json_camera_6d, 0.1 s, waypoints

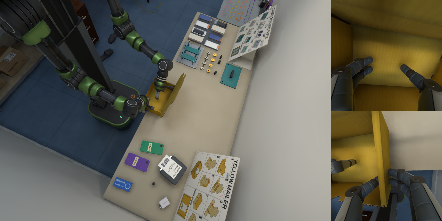R -127 -19 1060, 12 25 96, -40 90 -18, 5, tips 0 -12 143, 12 10 145, -12 11 145. L -43 -116 1130, -8 44 90, -34 83 -43, 60, tips 0 39 145, 12 -38 147, -12 -38 146. Base. Camera 1887, 8 -36 -93
{"right": {"position": [-0.127, -0.019, 1.060], "rotation": [0.910, 0.359, -0.208, -0.396, 0.900, -0.183], "gripper": 0.005, "thumb": [0.000, -0.012, 0.143], "index": [0.012, 0.010, 0.145], "middle": [-0.012, 0.011, 0.145]}, "left": {"position": [-0.043, -0.116, 1.130], "rotation": [0.937, 0.340, -0.085, -0.342, 0.833, -0.434], "gripper": 0.060, "thumb": [0.000, 0.039, 0.145], "index": [0.012, -0.038, 0.147], "middle": [-0.012, -0.038, 0.146]}, "base": [0.000, 0.000, 0.000]}

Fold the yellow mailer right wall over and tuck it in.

{"right": {"position": [-0.126, -0.020, 1.062], "rotation": [0.909, 0.361, -0.210, -0.412, 0.857, -0.308], "gripper": 0.000, "thumb": [0.000, -0.009, 0.142], "index": [0.012, 0.005, 0.142], "middle": [-0.012, 0.005, 0.143]}, "left": {"position": [-0.045, -0.113, 1.140], "rotation": [0.938, 0.334, -0.091, -0.337, 0.821, -0.461], "gripper": 0.058, "thumb": [0.000, 0.038, 0.145], "index": [0.012, -0.038, 0.146], "middle": [-0.012, -0.036, 0.149]}, "base": [0.000, 0.000, 0.001]}
